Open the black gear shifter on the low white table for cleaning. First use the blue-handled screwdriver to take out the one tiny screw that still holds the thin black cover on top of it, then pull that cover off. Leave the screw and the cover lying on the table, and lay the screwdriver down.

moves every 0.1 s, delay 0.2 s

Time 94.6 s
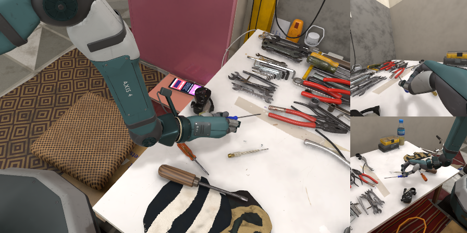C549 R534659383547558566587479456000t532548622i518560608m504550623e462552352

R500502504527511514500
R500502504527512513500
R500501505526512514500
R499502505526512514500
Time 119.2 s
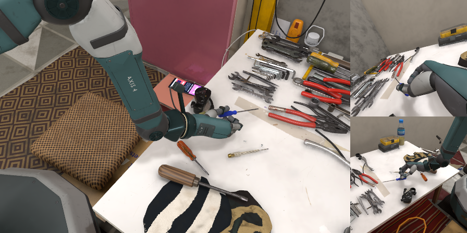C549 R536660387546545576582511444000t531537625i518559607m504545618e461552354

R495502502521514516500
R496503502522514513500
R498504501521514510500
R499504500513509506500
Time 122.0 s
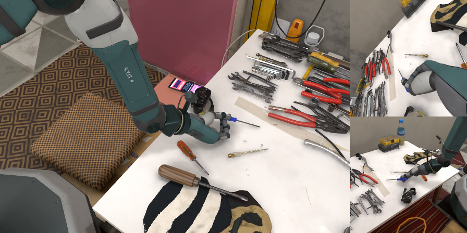C549 R534661388560521577551564443000t530556617i518561607m505555621e460550356

R500500500t500489505m500485489
Rt497493503m500502500
hold
hold
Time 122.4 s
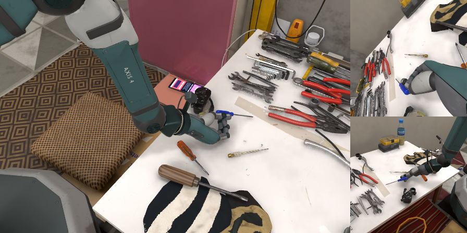C549 R534661388560522577551565443000t530553619i519559607m505540614e460550356

hold
hold
hold
hold
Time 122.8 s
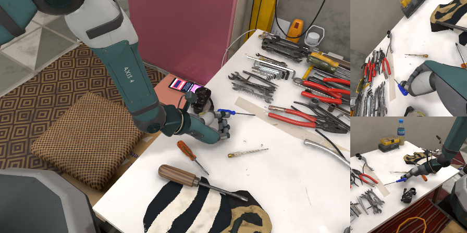C549 R534661388560522577551565443000t528550620i518561608m505544617e460550356

R499500500503502502500
R499500500505504505500
R499500501506505506500
R500500501506505506500
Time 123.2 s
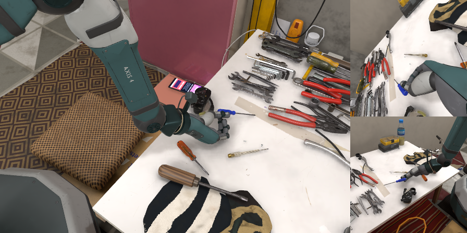C549 R533661388561521577548567444000t528550620i518561608m505544617e460549356

R500500501506505506500
R499499501506505505500
R499500501506505505500
R499500501506505506500
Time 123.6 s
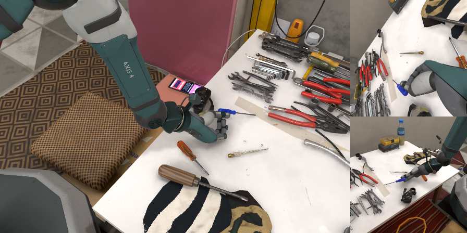C549 R534661388565519574538576447000t528549620i518561608m505544617e459548357

R499500501506506506500
R499499500505505506500
R500500500503503504500
hold
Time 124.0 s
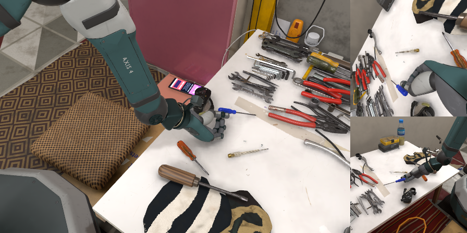C549 R533661389568518571529582451000t528549620i518561608m505544617e458547357

R500500500
hold
hold
hold
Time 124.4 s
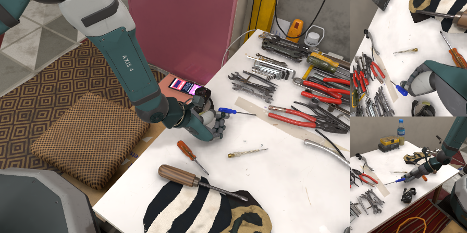C549 R533661388570519569524584452000t528549620i518561608m505544617e458546357

R502500496499499499500
R504500492497498498500
R505500490495497497500
R505500491494496496500
R505501490493495495500
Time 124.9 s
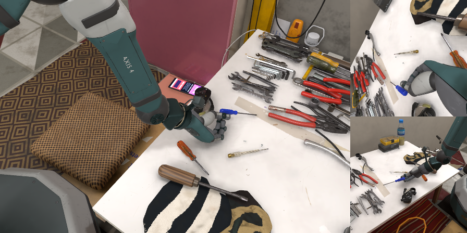C549 R534661387569520569526583450000t528549620i518561608m505544617e458546356

R504501490492494493500
R504501491491493492500
R503502492490493492500
R503502493489492492500
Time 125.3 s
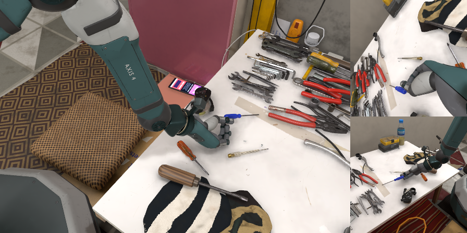C549 R536661383566522572536575444000t528550620i518561608m505544617e459547354

R502502495488492492500
R502502496488492492500
R501502497488492493500
R501502498488492493500
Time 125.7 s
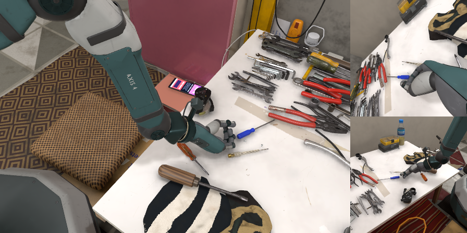C549 R537662380561527575550560438000t528550620i518561608m505544617e461550352

R501502499489493494500
R501502499493495496500
hold
hold
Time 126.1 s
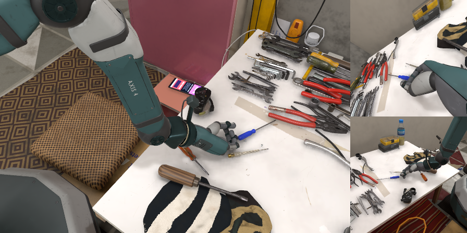C549 R537663380555534576563544436000t528550620i518561608m505544617e462552351

hold
R501492500488492494500
R503485501475485488500
R505487501470482485500
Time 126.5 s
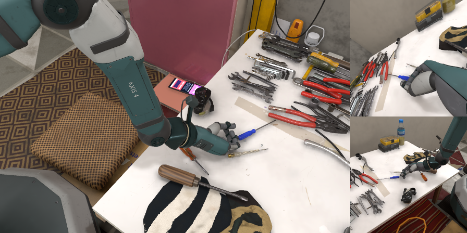C549 R537663380553536576565540436000t528550620i518561608m505544617e462552351

R507494501469482485500
R511497500468483484500
R514498499468484484500
R514500500468485484500
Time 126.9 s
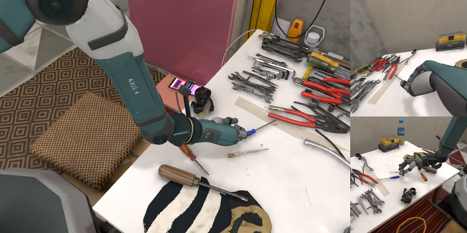C549 R539660379545559568585497447000t528550620i518561608m505544617e462550350

R513501501468486485500
R513503501468486485500
R513505502467487485500
R512509502467487484500
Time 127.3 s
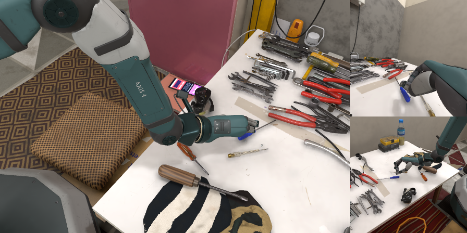C549 R545660378547576546588459477000t528550620i518561608m505544617e463552350

R511509503469488485500
R506507502480493491500
hold
R500500500499500499500
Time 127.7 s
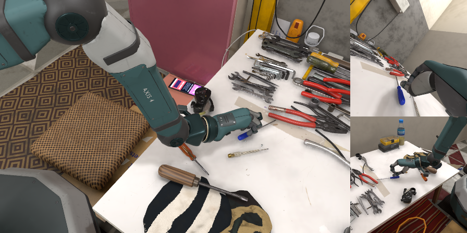C549 R551664378558580519578440516000t528550620i518561608m505544617e464558351

hold
R500500500500500500500
Rt501500500
Rt508499500
hold
Rt507500499
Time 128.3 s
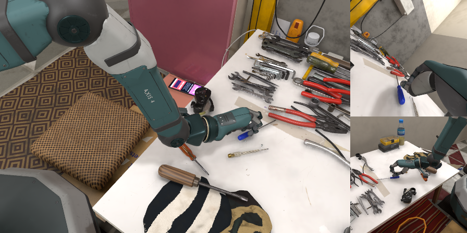C549 R551664378559579517577439518000t528550620i518561608m505544617e464559351

Rt506500499
Rt505500499
Rt505500499
Rt504500499
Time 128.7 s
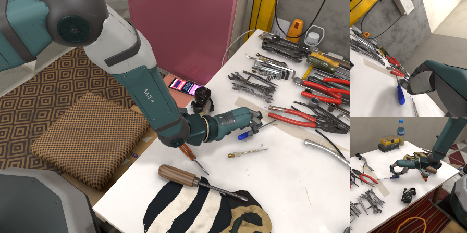C549 R551664378559579517577439518000t537549620i518561608m505544617e464559351

hold
hold
Rm500504503
hold
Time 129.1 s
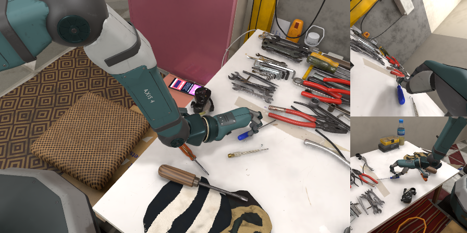C549 R551664378559579517577439518000t543549618i518561608m505545618e464559351

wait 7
R500505500500500499500
R500509499500500498500
R499510499
R499508500501500499500
R500507500501500499500
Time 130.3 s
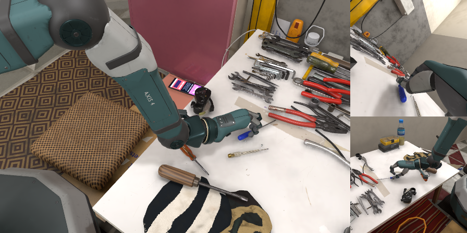C549 R551666378560579517576438518000t543549618i518561608m505546619e465561351

R500506500
R500503500500500499500
R500501500
Rm499504502
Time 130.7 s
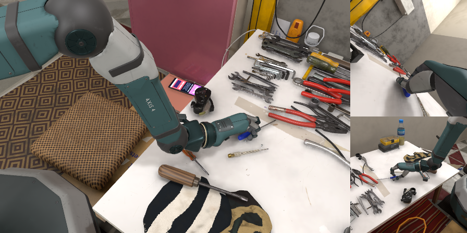C549 R551669378560578518576437517000t543549618i518561608m505546619e465565351

Rm499505503
Rt494500501
hold
Rt494500501m501500500
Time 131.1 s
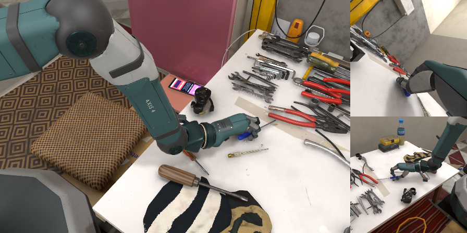C549 R551669378561577518575436518000t543549618i518561608m504548619e466565351

Rt493500501m501498499
Rt493500501m501496498
Rt494500501
Rt495500500m500496498
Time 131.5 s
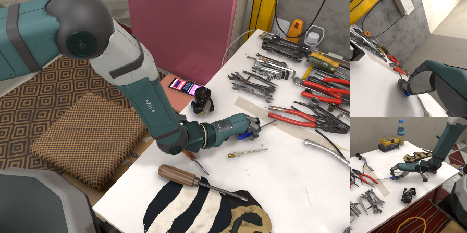C549 R551669378561577518575436518000t535549620i518560607m505550621e466565351

Rt495500501m500496497
Rt496499501
Rm500496497
Rt497499501
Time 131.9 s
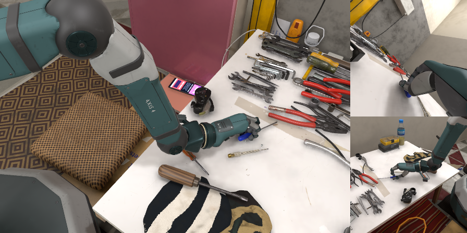C549 R551669378561577518575436518000t531549620i518559607m504549620e466565351

Rt498499501
Rt499498501m501497499
R499499500502500501500
R496490500510503505500
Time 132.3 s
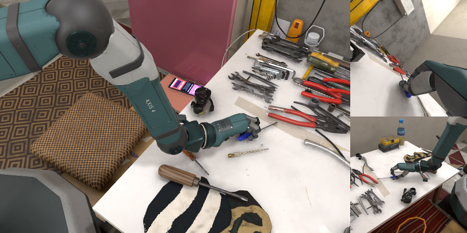C549 R551669378561577518575437518000t531548621i518559607m504548620e466565351

R493480501519506509500
R491479502526508511500t497503499m500501500
R490486503530509512500t498504498m499503501
R490492503532510513500t499505497
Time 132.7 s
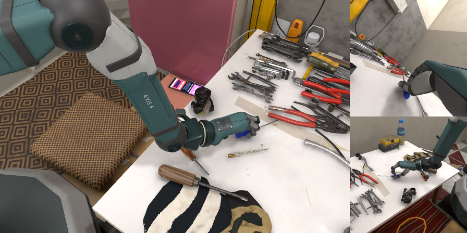C549 R549665378557578526580440506000t531546622i518559607m505547619e465560351

R490494504532510513500m500503501
R490496504531511513500t500501499
R490499504531511513500t500498501m500501500
R491500504531511513500
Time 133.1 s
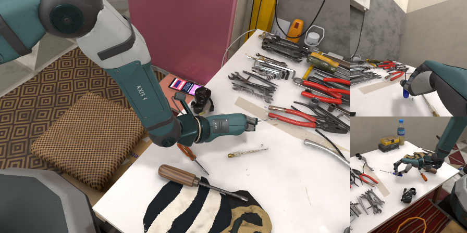C549 R544661381549569553587461470000t530551619i518560607m504549620e463555351

R491502505530512514500
R491502505530512515500
R491503506529513515500
R491503506529513515500
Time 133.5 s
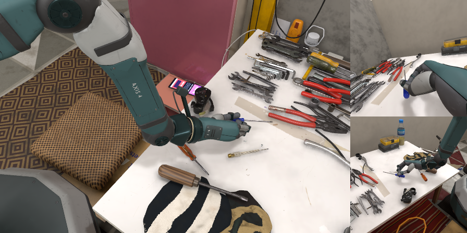C549 R541660383548553570585492448000t531550619i518560607m504550620e463554352

R491502506529514516500
R491502506528514517500
R492503506525514516500
R495502504516509510500
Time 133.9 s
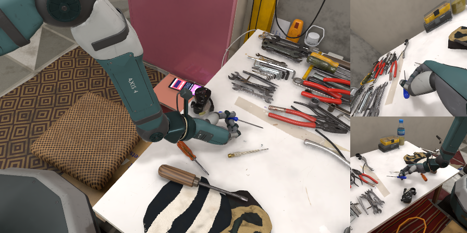C549 R537660386554528579569539439000t531550619i518560607m504550620e461553354

hold
hold
hold
R504497506500499500500
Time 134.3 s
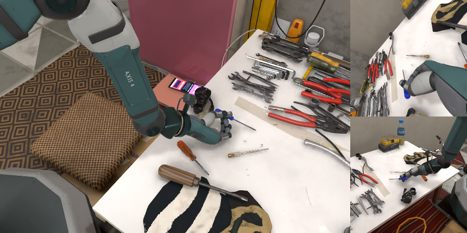C549 R535660388561517577553563444000t531550620i518560607m504550620e460551356

R509495512
R511498515500498500500
R510503514
R506503508
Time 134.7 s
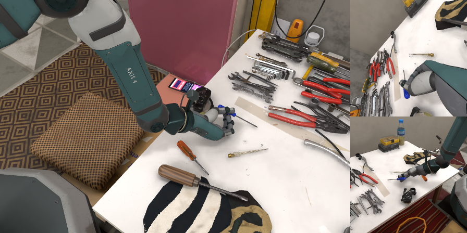C549 R537659391560517578554563445000t531550620i518560607m504550620e460551357

hold
R500500500
hold
Rt500499501m501497499
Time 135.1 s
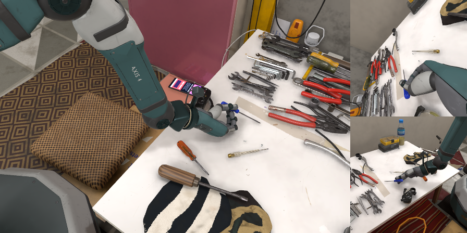C549 R539660394559517579555563445000t531550620i518560607m504550620e460553358

Rm501497500
hold
Rt500500501m500497499
Rm500497498
Rt500499500
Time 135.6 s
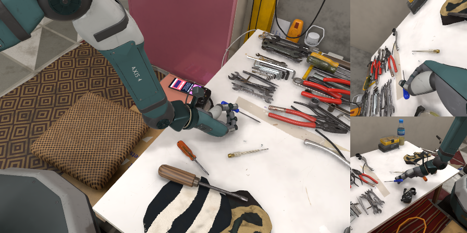C549 R539660394559517579555563445000t532549621i518559607m505549621e460553358

Rt500499500
hold
hold
hold
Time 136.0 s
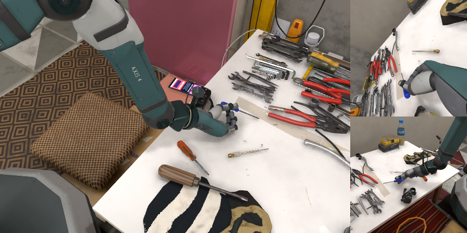C549 R539660394559517579555563445000t533548621i518559607m504547620e460553358

Rt500503498m500503501
R500500500500500500500t500504497m500504501
Rm501505502
Rt500501499
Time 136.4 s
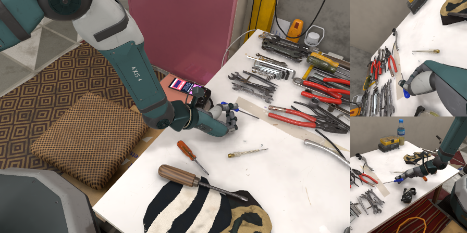C549 R539660394559517579555563445000t533549620i518559607m504548620e460553358

Rt500498501m501501501
Rt500496503m500499500
Rm500497499
Rt500497502m500495498
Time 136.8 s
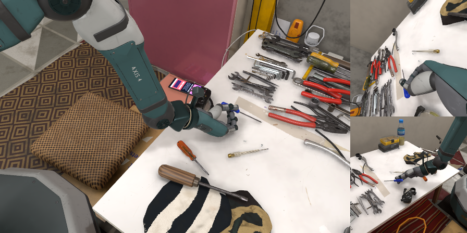C549 R539660394559517579555563445000t533550619i519560607m505550621e460553358

Rt500495502m500495497
Rt500494502
Rt500494502m500499498
Rt501497501m499502500
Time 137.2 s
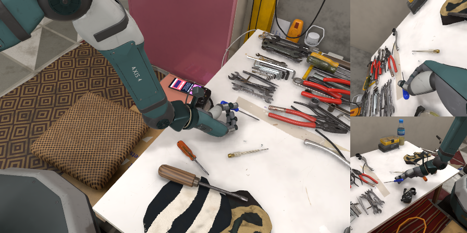C549 R539660394559517579555563445000t534546621i519559607m505546619e460553358

Rt501503499m499505503
Rt502505498
Rt503505497m500502502
Rt503503498m501499500
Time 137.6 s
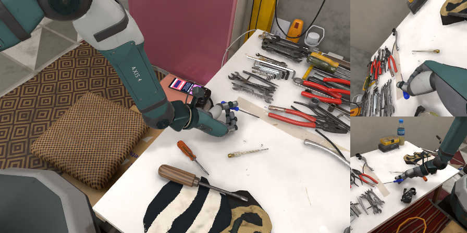C549 R539660394559517579555563445000t535543623i518560607m504548620e460553358

hold
hold
hold
hold
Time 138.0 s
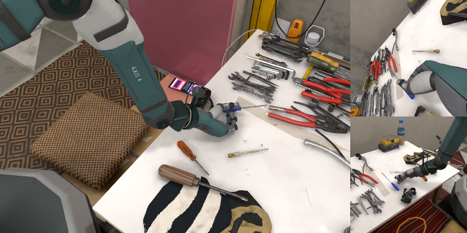C549 R539660394559517579555563445000t538547620i518559607m504548620e460553358

hold
hold
hold
R501487499489494500500
